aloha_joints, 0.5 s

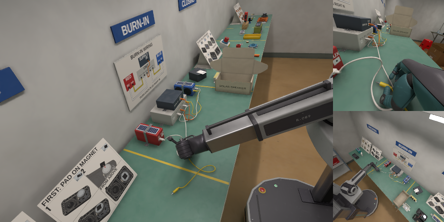R joints -14 70 165 -45 -83 153, 682 0 14, 42 -23 -88, -48 -88 0, 6, tips 17 30 104, 18 67 105, 6 36 86, -9 31 79, -18 32 70. Torso joints 702. Base. Camera 494 674 785, 29 -76 -58, -96 -25 -15
[-0.247, 1.226, 0.165, -0.782, -1.450, 2.678, 0.07, 0.017, 0.030, 0.104, 0.018, 0.067, 0.105, 0.006, 0.036, 0.086, -0.009, 0.031, 0.079, -0.018, 0.032, 0.070, 0.702, 0.000, 0.000, 0.000]

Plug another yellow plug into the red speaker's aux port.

[-0.236, 1.201, 0.174, -0.795, -1.406, 2.669, 0.07, 0.017, 0.030, 0.103, 0.018, 0.067, 0.105, 0.006, 0.036, 0.087, -0.009, 0.031, 0.078, -0.018, 0.032, 0.070, 0.702, 0.000, 0.000, 0.000]
